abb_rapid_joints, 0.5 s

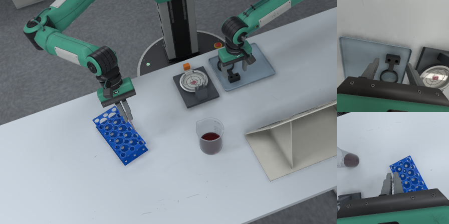R joints 84 54 -71 92 -103 80 -147, 711 -339 920, 42 11 -90, 9 -99 -8, 5. L joints 95 29 -100 103 93 -82 79, 554 78 808, 0 0 -100, 10 -100 0, 68. Torso joints 482. Camera 1474 -258 1962, -58 4 -82, 24 96 -12
T_ROB_R: MoveAbsJ [83.8,53.9,-71.0,92.2,-103.2,80.1,-147.1], vmax, fine, tool0;
T_ROB_R: g_MoveTo 5.3;
T_ROB_L: MoveAbsJ [95.1,28.7,-99.9,103.1,92.6,-81.8,79.4], vmax, fine, tool0;
T_ROB_L: g_MoveTo 68.4;
Set_torso [482.2];

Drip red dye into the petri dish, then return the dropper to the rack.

T_ROB_R: MoveAbsJ [83.2,54.0,-71.1,91.3,-103.6,79.1,-148.0], vmax, fine, tool0;
T_ROB_R: g_MoveTo 2.9;
